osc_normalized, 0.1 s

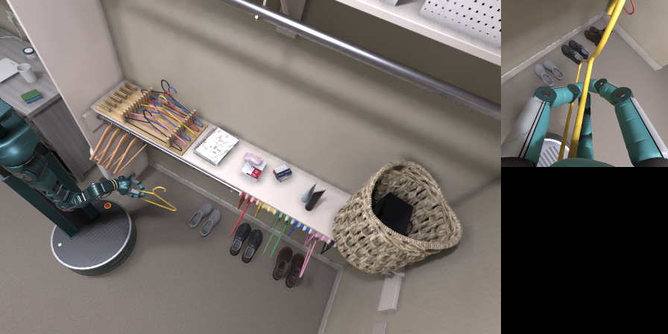R 368 293 891, 60 47 -65, 53 -84 -12, 3, tips 0 -5 150, 9 5 155, -11 6 154. Base. Camera 1109 -31 2320, -24 50 -83, 79 60 14

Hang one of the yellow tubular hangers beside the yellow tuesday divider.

[0.000, 0.000, 0.000, 0.000, 0.000, 0.000, 0.99, 0.000, 0.000, 0.000, 0.000, 0.000, 0.000, 0.000, 0.000, 0.000, 0.030, 0.000, 0.000]
